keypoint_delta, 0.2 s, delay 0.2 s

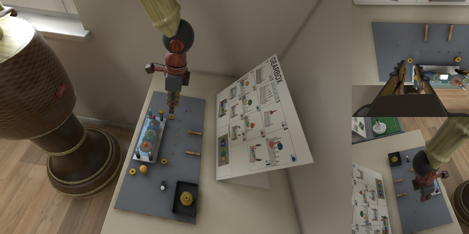R 18 504 406, -1 100 0, -10 0 -99, 28. Base. Camera 606, 5 82 57, 100 -6 0

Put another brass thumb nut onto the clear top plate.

R501544500490501500513501501 B500500500
